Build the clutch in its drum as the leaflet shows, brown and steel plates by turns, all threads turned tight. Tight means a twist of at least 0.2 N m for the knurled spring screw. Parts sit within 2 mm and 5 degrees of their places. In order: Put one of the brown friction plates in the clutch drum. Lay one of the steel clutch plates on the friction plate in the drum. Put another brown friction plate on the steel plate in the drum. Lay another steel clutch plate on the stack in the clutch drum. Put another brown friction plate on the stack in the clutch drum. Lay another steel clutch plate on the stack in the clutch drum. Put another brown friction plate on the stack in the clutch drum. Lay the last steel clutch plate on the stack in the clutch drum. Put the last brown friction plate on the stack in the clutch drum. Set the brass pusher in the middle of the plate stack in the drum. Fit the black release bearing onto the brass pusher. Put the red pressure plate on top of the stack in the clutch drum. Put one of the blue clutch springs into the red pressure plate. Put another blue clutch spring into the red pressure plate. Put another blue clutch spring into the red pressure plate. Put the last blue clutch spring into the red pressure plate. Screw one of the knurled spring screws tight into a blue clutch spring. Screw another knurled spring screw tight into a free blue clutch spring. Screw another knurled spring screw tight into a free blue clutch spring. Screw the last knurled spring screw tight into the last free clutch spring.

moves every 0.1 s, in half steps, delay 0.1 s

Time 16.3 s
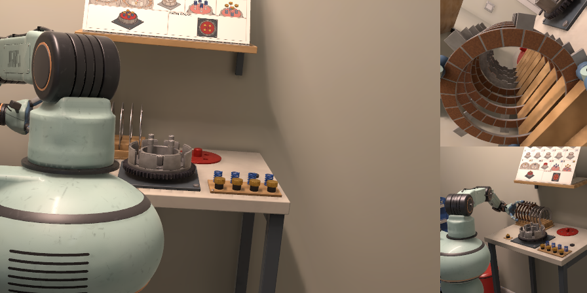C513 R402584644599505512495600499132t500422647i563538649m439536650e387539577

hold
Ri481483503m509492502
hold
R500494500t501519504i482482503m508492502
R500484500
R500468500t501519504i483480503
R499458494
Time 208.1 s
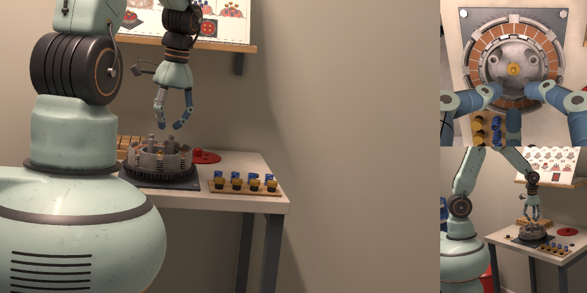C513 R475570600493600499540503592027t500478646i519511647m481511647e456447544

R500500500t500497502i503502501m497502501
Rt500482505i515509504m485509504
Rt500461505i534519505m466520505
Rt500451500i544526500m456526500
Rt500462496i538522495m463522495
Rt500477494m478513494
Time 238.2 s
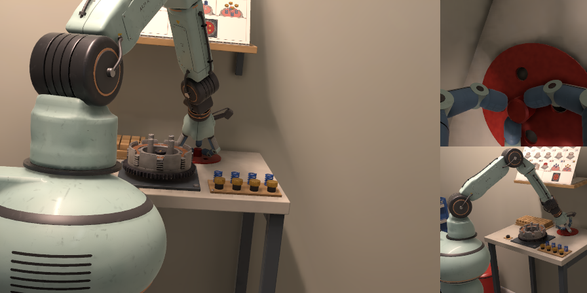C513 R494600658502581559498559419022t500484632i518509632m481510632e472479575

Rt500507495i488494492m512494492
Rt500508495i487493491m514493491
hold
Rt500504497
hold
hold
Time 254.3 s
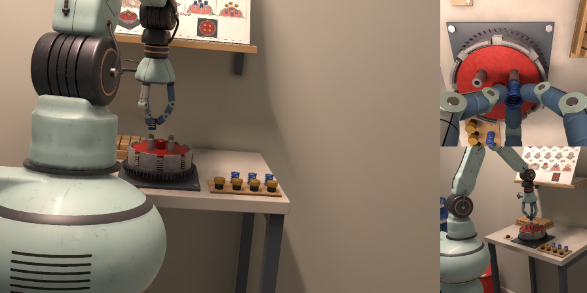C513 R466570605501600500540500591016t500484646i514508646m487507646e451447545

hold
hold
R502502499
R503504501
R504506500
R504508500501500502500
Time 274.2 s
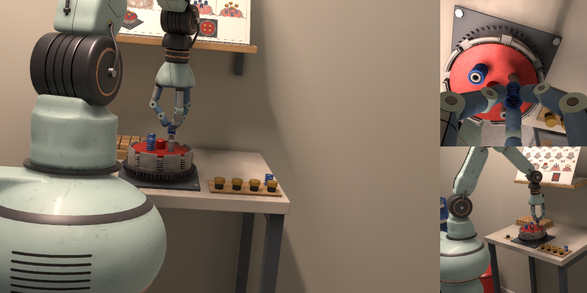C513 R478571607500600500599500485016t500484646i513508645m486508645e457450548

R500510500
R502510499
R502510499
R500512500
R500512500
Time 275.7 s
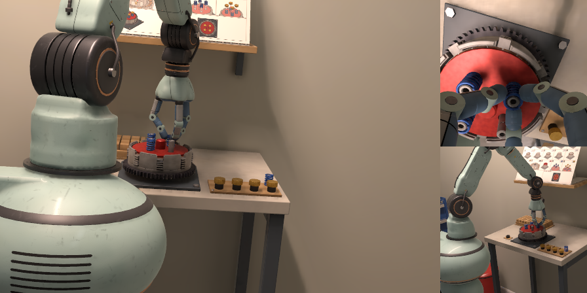C513 R478579607499600500599501485016t500484646i514507645m486508645e458453552

Ri492497496m507495496
hold
hold
hold
hold
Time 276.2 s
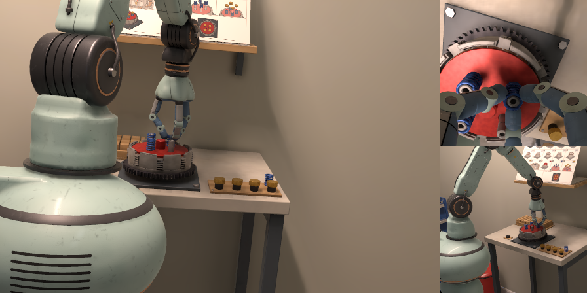C513 R478579607499600500599501485016t500484646i514508645m486508645e458453552

Rt500505498i493496497m507496497
Rt500502499i497499499m503498499
Rt500499500i501500500m499500500
Rt500497500i502501500m498501500
Rt500497500i503502500m497502500
hold
Rt500498500
Rt500498501i502501501m498501501
Rt500498501i502501501m498501501
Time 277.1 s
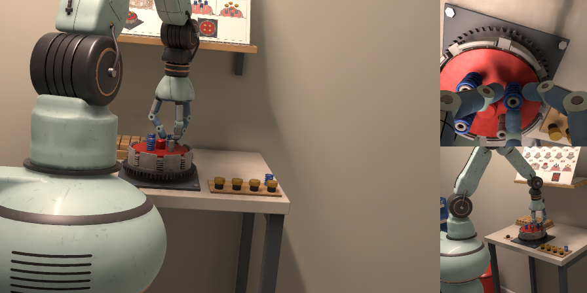C513 R478579607499600500599501485025t500479646i517510646m482510646e458453552

Ri502501501m498501501
Rt500499500
hold
Rm499501500
hold
R500492500
R502482499
R514474498500496500500
R533470496500488500500
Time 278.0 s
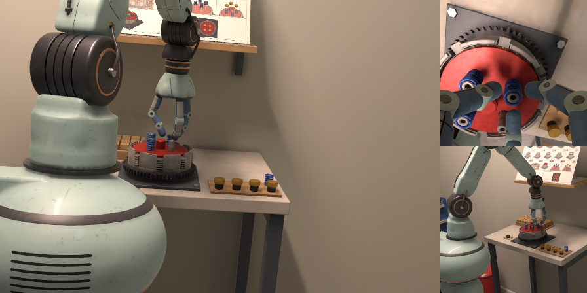C513 R479577607499600501599501485029t500477647i519511647m480512646e458452551

R560482491498478501500
R585500489499470498500
R599518487499464498500
R605528486500462500500
R603534485500462500500
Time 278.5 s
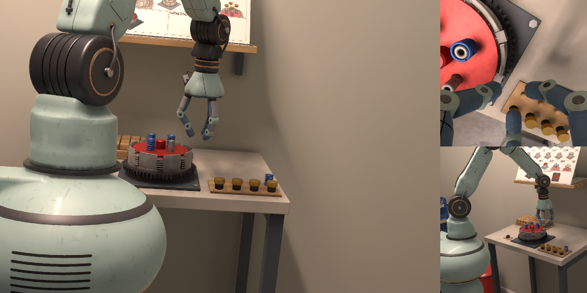C513 R499576604499600500599501511029t500477647i519511647m480512646e465453550

R602534483499462498500
R600534484501462497500
R603536485501462497500
R598534485499464498500
R590532486499466498500
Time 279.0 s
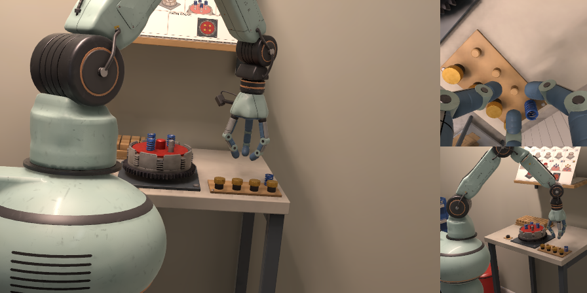C513 R524584600499600500591501542029t500477647i519511647m480512646e482462554

R568524490501474497500
R545516493501484497500
R523506497501492497500
R506502499
hold
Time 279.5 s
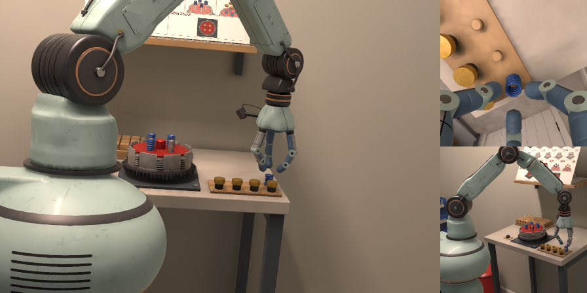C513 R541590598500600500580500560029t500477647i519511647m480512646e492470555

hold
R499512498
R499524498
R500528500
R500522500
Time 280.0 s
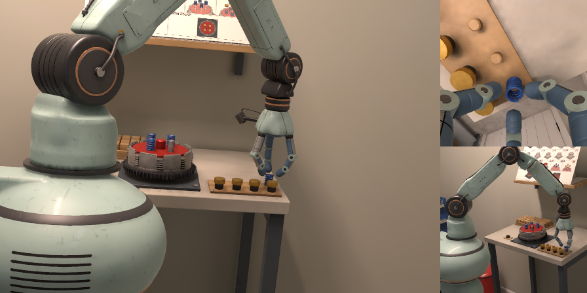C513 R540593597500600500580500559029t500477647i519511647m480512646e493471556

R498512501
hold
R500500500
Rt500505500i496497500m505497500
Rm509495500
Rt500505500i495497500m504498500
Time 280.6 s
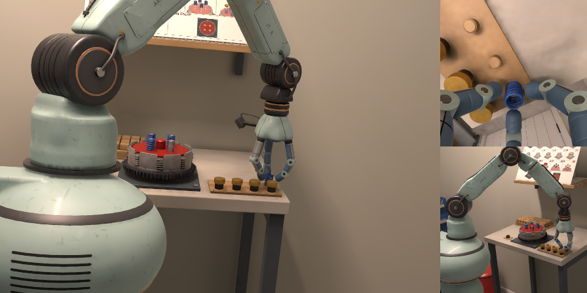C513 R540595598500600500580500559029t500477647i519511647m480512646e494472557

Rt500505500i495498500m504497500
Rt500501500i499500500m501499500
Rt500503498i495497497m506496497
Rt500506497i491494495m511494495
Rt500509496i489493494m513493493
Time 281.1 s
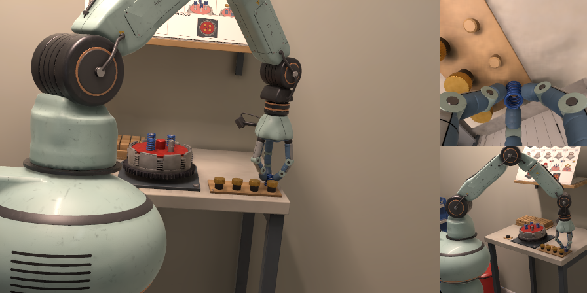C513 R540595597500600500580500559019t500483647i515509647m485508647e494472557

Rt500508496m512494494
Rt500505497i493496496m507497496
hold
Rt500505498
hold
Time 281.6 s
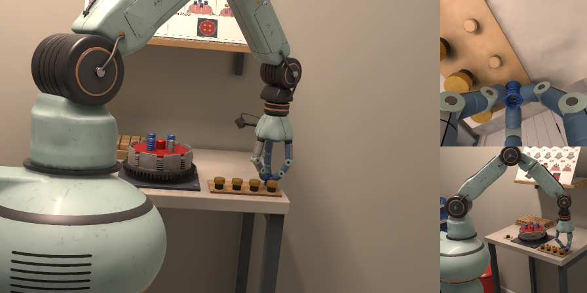C513 R540595597500600500580500559017t500483646i514508646m487508646e494472557

hold
R500494500
R498488501
R493478499
R481470497498502501500
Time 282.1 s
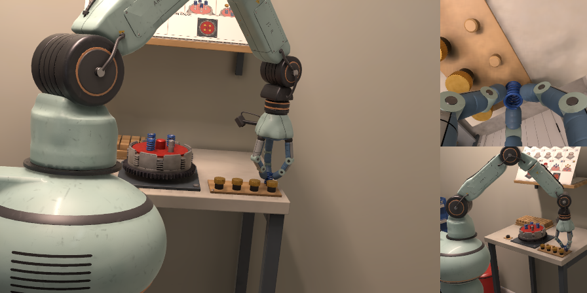C513 R540595598501600500580500559017t500483646i514508646m487508646e493472556

R455462498498506501500
R431460498500508500500
R412460495500510500500
R404462495500512500500
R397462495500512500500
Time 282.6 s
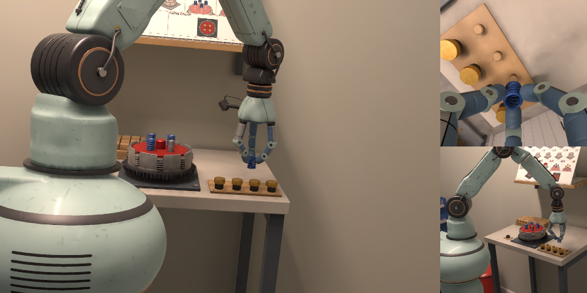C513 R526585597501600500584500555017t500483646i514508646m487508646e483462553

R397462495501512502500t500507497i492494496m509496496
R399462494499512503500t500508496i491494495m510495495
R399462494499512503500i490493495m511495495
R401466494498512501500
R404470495500512500500
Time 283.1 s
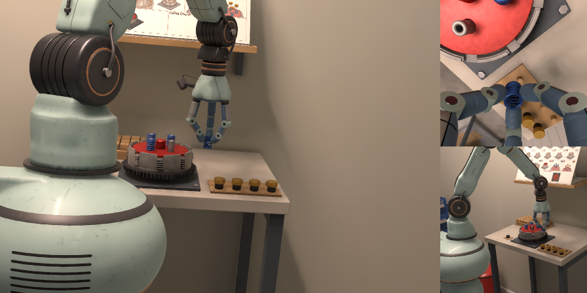C513 R498574595501600500589499545016t500483646i515508646m487508646e465450545

R418480497501510502500
R440492498499508503500
R469502499
R489504500
R498502501501500502500
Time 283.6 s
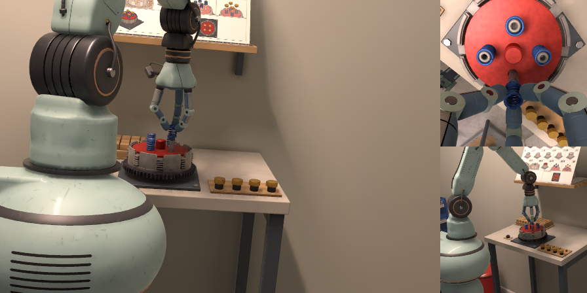C513 R480570594501600499593499537016t500483646i515508646m487508646e455445540

hold
R500500500
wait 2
R500502500
R500504500501500497500
R503506501
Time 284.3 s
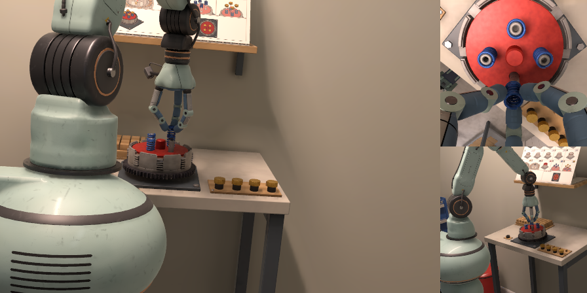C513 R479571594500600500593500537016t500483646i515508646m487508646e456445540

R503508501504500498500
R502510499502500499500
R499510498
R500510500i489494494m510494495
R500510500
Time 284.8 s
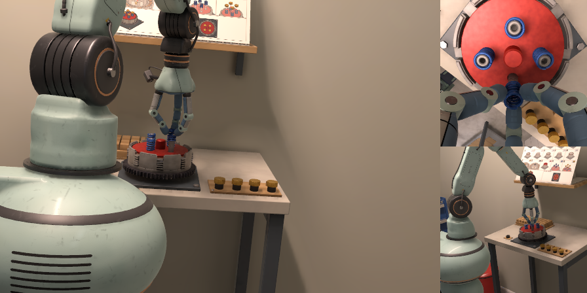C513 R480573594502600501593498537016t500483646i515508646m487508646e456446541

R500510500
R500510500
R500510500
R500510500
R500512500
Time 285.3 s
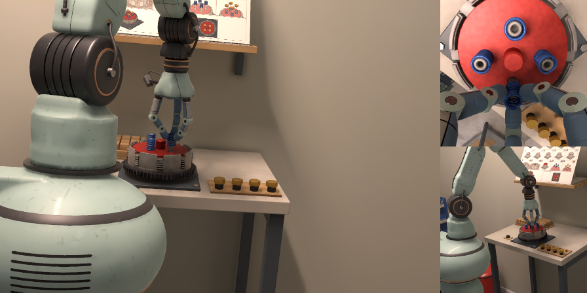C513 R480575594502600501593498537016t500483646i514508646m487507646e457447543

R500512500
R500510500
R500508500
R500508500
R500508500
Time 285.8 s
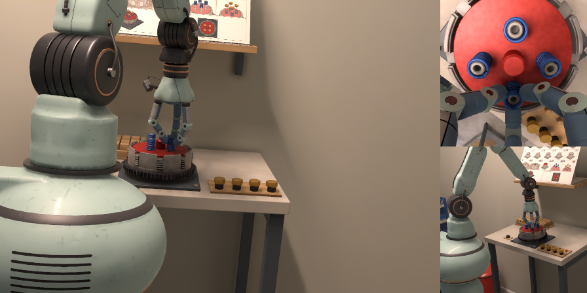C513 R480579594502600501593498537016t500483646i514508646m487507646e457448545

hold
hold
R500500500
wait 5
Rt500504498i495496497m506497497
Rt500501500i499500500m501500500
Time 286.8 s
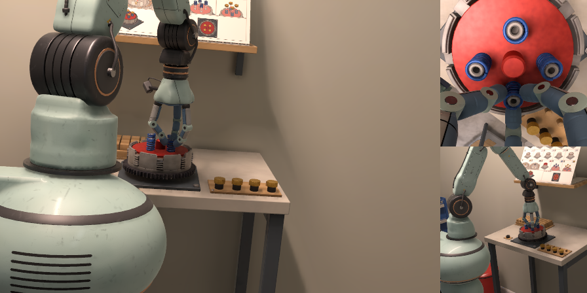C513 R480579594502600501593498537016t500483646i514508646m487507646e457448545

Rt500498500i502501500m498501500
Rt500496500i503502500m496502500
Rt500496500i503502500
Rm497502500
Ri502501500m497502500
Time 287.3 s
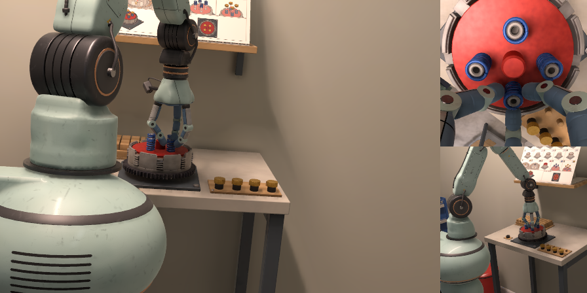C513 R480579594502600501593498537024t500479646i517510646m483509646e457448545

Rt500499500i502501500
hold
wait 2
R500488500
R502476499500496500500t500496500i503502500m497502500
R511470495500480500500
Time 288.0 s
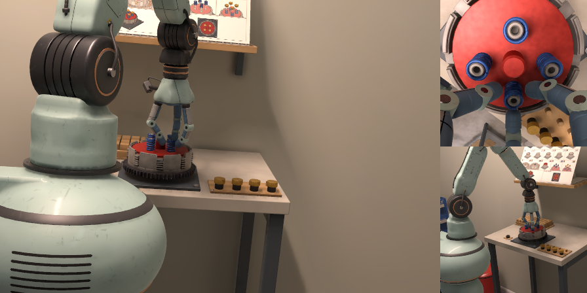C513 R480578594502600501593498537029t500478646i520511646m481511646e457448545

R523470492500460500500
R538484487500436500500
R547500483499416498500
R551516482499402498500
R551524482497400499500
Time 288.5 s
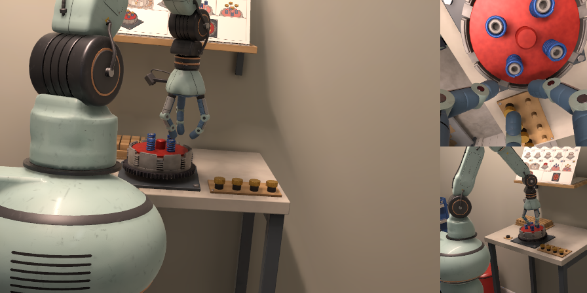C513 R487573592501600502566498575036t500474646i523513646m478513646e459446540

R551530482497396499500
R547536483497398499500
R547540483497396499500
R547540483499396498500
R545542482499400498500
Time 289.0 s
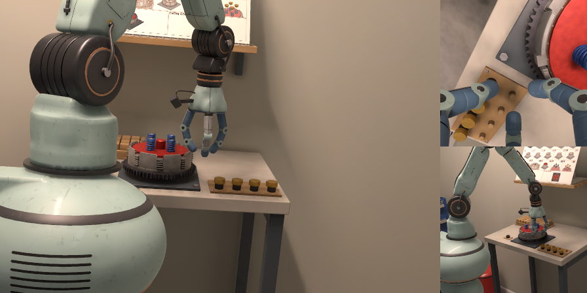C513 R499581587500600501487499599036t500474646i523513646m478513646e468451545

R541540484499408498500
R532530488499428498500
R519518494499456498500
R509508496499478498500
hold
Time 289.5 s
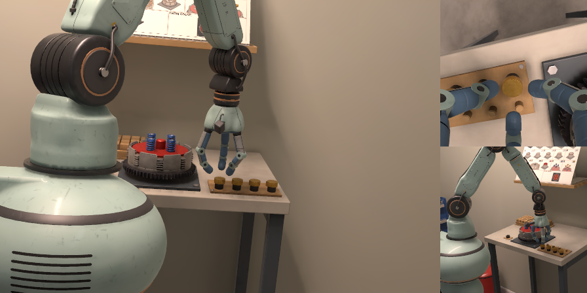C513 R510590584500600500420500560036t500474646i523513646m478513646e477456549

hold
hold
R498512501
R498524501
R498528501
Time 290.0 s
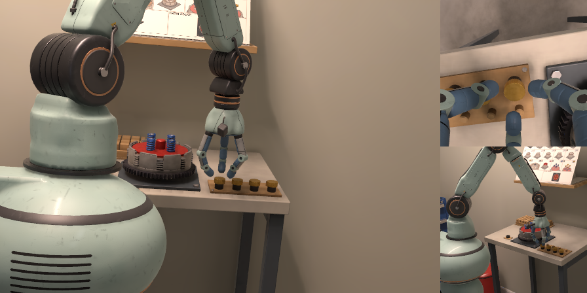C513 R510592583501600500417501555036t500474646i523513646m478513646e477457550

R498524501
R500514500
hold
hold
Rt500505500i495497500m505497500
Rt500511500i490494500m510494500
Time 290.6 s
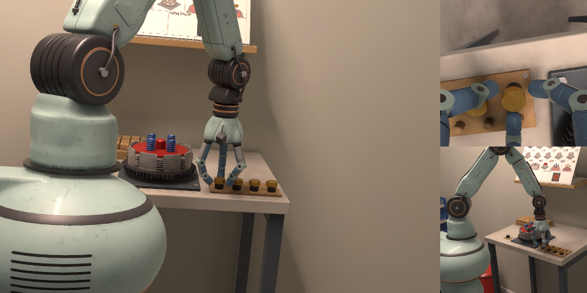C513 R510597583501600500417501555036t500474646i523513646m478513646e479459552

hold
Rt500502500i496498499m504498499
Rt500504497i493496495m507496495
Rt500508495i488493492m512493492
Rt500509495i487493493m512493493
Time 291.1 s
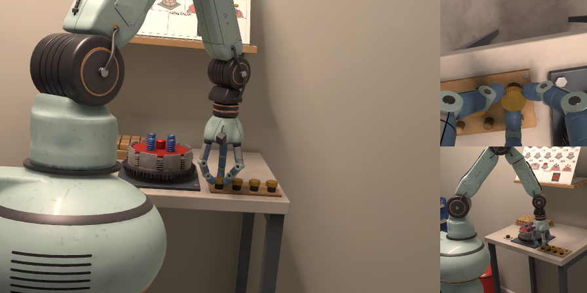C513 R510597583501600500417501555021t500481646i516509646m484509646e479459552

Ri488494494
hold
hold
R500494500
R498486501
R495476502500494500500
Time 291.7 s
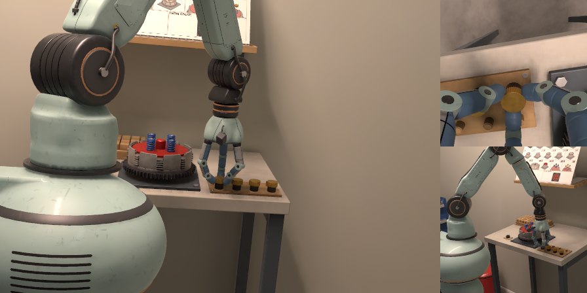C513 R510596583501600500417501555020t500482645i516509646m484509645e479459552

R489466509500484500500
R474454520500462500500
R458446534500438500500
R444444542500422500500
R438444547498412501500
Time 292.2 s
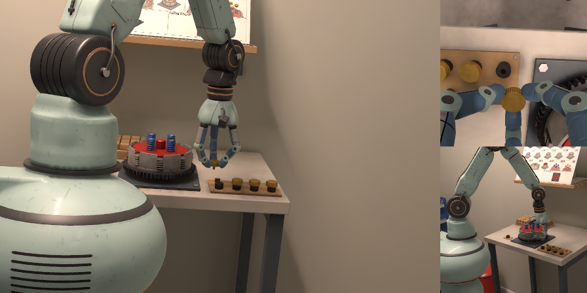C513 R506588586501600500407501537020t500481645i516509646m484509645e472454548

R438448547499410503500
R436454548501410502500
R435464546501412502500
R436474544500414500500
R444484538500428500500
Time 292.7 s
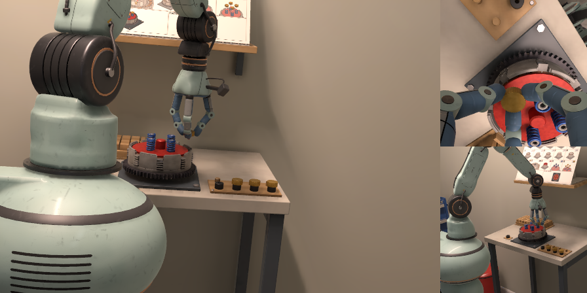C513 R487573600500600500413500450020t500482645i516509646m484509645e460449546

R458496528501448502500
R478504514501472502500
R492506506501488502500
hold
hold
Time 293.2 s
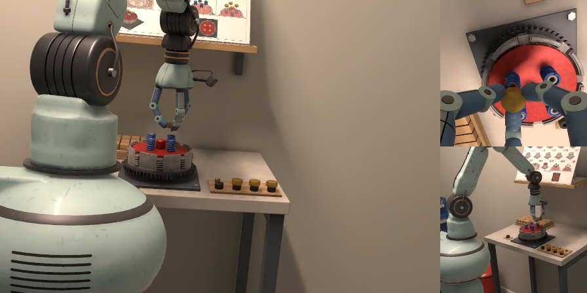C513 R478572606500600500441500419020t500482645i516509646m484509645e457450548

hold
hold
R500506500499500498500
R500512500501500497500
R499512498501500497500
R499510498
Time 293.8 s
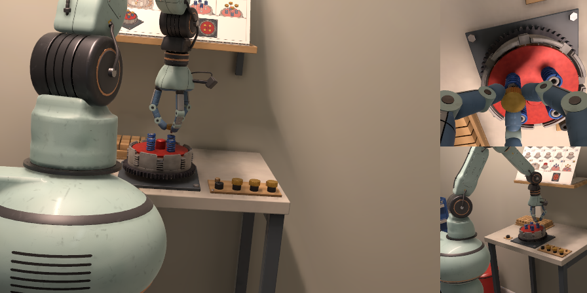C513 R478573607500600501442501419020t500482645i516509646m484509645e457450548

R500508500
R500508500500502500500
R500506500500508500500
R500506500500522500500
R500502500500558500500
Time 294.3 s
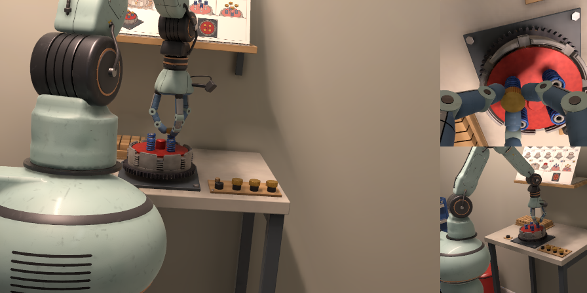C513 R478576607501600501440501420020t500481645i516508645m484508645e457451550

R499502498500596500500i489495495m510493495
R499502498500614500500
R499502498500620500500
R499502498500618500500
R499502498500620500500
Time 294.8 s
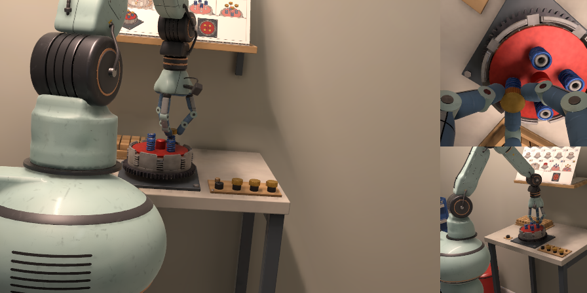C513 R478576607502600500400502491020t500481645i516508645m484508645e457451550

R501502497498618501500
R501502497498618501500
R498502496500620500500
R498502496500618500500
R498502496500618500500
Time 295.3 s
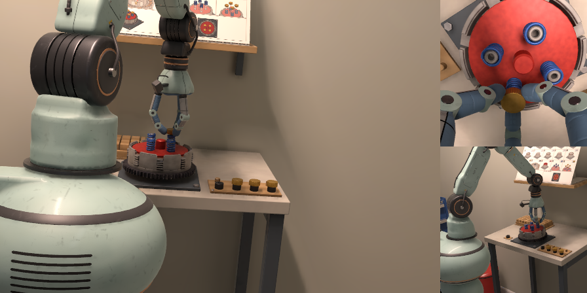C513 R478576607501600498447502585020t500482645i515509645m484508646e457451551

R498502496500618500500
R498502496498618501500
R498502496498618501500
R498502496500618500500i490492494m512492494
R498502496500618500500
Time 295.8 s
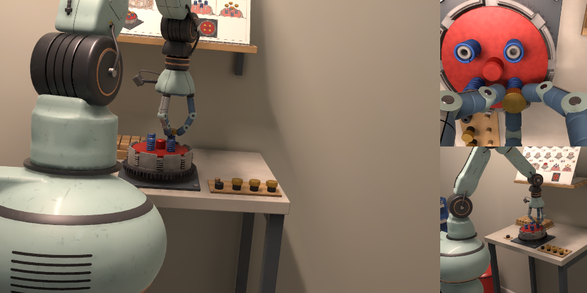C513 R478576607499600498542502591020t500482645i515509646m484509646e458452551

R498502496500618500500
R497502497500618500500
R497502497500620500500i487494494m509491494
R497502499500620500500
R497502499500618500500
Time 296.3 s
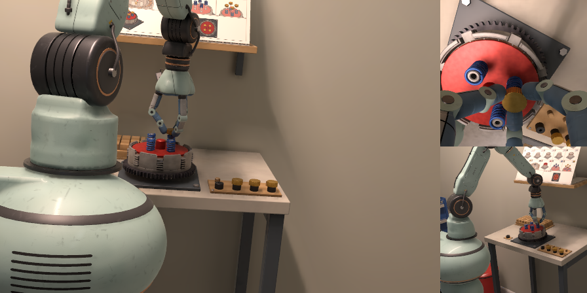C513 R478576607499600500600501492020t500482645i517508646m485510645e458451550

R497502499500612500500
R497502499500586500500
R497502499500556500500
R499502498500544500500
R499502498500540500500
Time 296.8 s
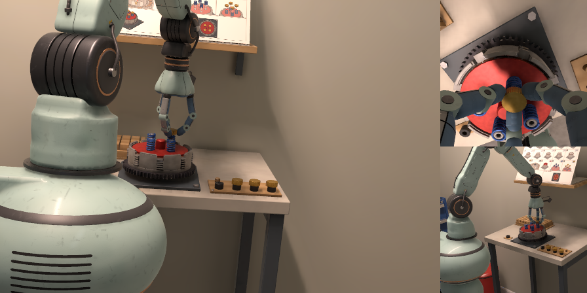C513 R478576607499600501562501422020t500482645i517509646m485509645e457451550

R497502499500538500500
R497502499500544500500
R497502499500572500500
R498502501500594500500
R500502500500568500500i487496494m508492496
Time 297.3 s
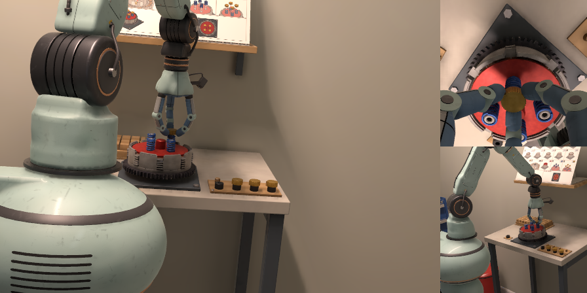C513 R478576607500600501516501401020t500481645i517508646m485508645e457451550

hold
hold
hold
R497496499498492501500t500504499i494498498m505496498
R497490499496478502500t500501500i500499500m501500500
